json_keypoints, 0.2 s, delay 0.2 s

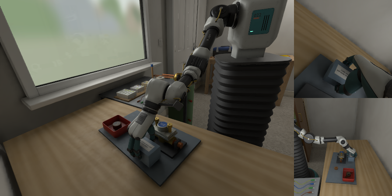R 617 -471 48, 0 0 -100, 87 -49 0, 54, tips 15 9 125, 24 78 125, 6 78 125, -9 41 57, -21 40 52. Base. Camera 962 -325 412, -87 -30 -40, -29 95 -8
{"arm": {"points": [616.6, -471.7, 167.8, 584.5, -453.5, 47.8, 649.1, -489.3, 47.8], "thumb": [14.7, 8.9, 124.6], "index": [24.0, 77.5, 125.3], "middle": [6.1, 77.9, 125.1], "ring": [-9.5, 40.7, 57.2], "little": [-21.4, 40.3, 52.5]}, "base": [0.0, 0.0, 0.000]}

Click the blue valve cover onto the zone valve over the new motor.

{"arm": {"points": [615.2, -470.9, 237.3, 589.5, -456.2, 117.3, 641.3, -485.0, 117.3], "thumb": [17.1, 42.9, 118.4], "index": [22.6, 60.3, 122.2], "middle": [5.5, 61.6, 120.3], "ring": [-10.3, 42.5, 56.0], "little": [-21.5, 41.6, 51.2]}, "base": [0.1, -0.1, 0.000]}
